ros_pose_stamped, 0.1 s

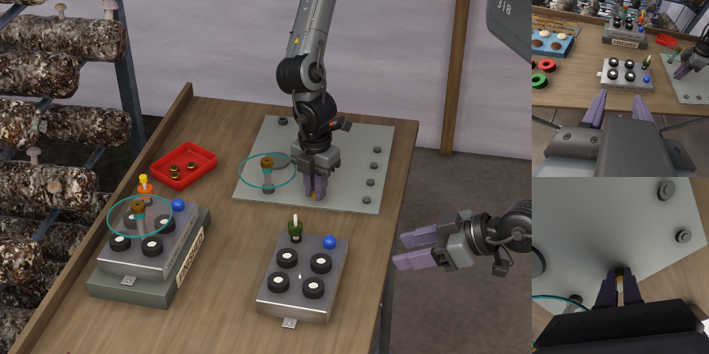R 291 -358 23, 0 0 -100, -55 83 0, 15. L 276 10 162, 66 -56 -50, -64 -77 0, 48. Base. Camera 798 893 1111, -24 -75 -61, -94 33 -5
right_pose: {position: {x: 0.2910, y: -0.3584, z: 0.0225}, orientation: {x: 0.289, y: -0.957, z: 0.000, w: 0.002}}
right_gripper: {position: 0.0149}
left_pose: {position: {x: 0.2763, y: 0.0103, z: 0.1617}, orientation: {x: 0.814, y: -0.297, z: 0.469, w: 0.170}}
left_gripper: {position: 0.0476}
base: {forward: 0.0000, left: 0.0000, turn_left: 0.000}

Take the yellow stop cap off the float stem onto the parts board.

right_pose: {position: {x: 0.2919, y: -0.3588, z: 0.0215}, orientation: {x: 0.288, y: -0.958, z: 0.000, w: 0.002}}
right_gripper: {position: 0.0319}
left_pose: {position: {x: 0.2765, y: 0.0098, z: 0.1614}, orientation: {x: 0.814, y: -0.297, z: 0.470, w: 0.170}}
base: {forward: -0.0001, left: 0.0001, turn_left: 0.000}
